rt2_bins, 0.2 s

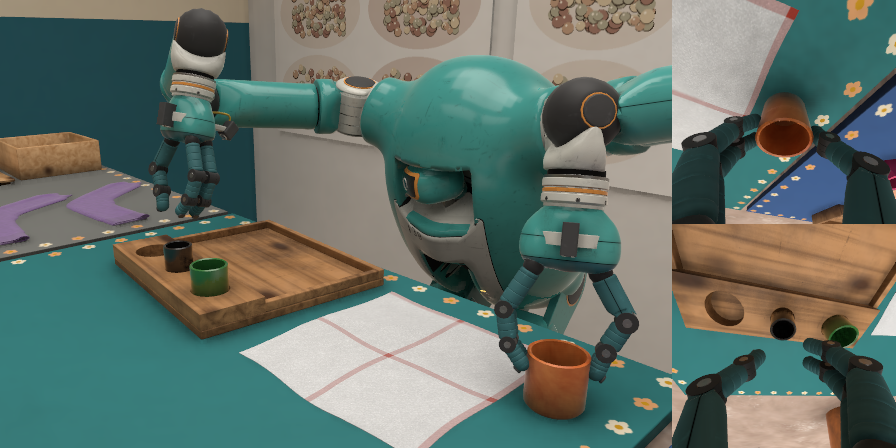R 587 -113 129, 28 6 -96, -11 99 3, 41, tips 0 -29 146, 12 29 146, -12 29 147. L 477 404 50, 24 12 -96, -41 91 1, 50, tips 0 35 145, 12 -32 146, -12 -32 147. Base. Camera 995 633 341, -66 -69 -28, -72 69 0

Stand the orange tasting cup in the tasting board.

0 126 126 128 129 129 132 154 128 121 127 128 133 128 128 134 127 128 128 131 128 128 126 184 128 127 128 128 129 128 128 129 128 128 128 128
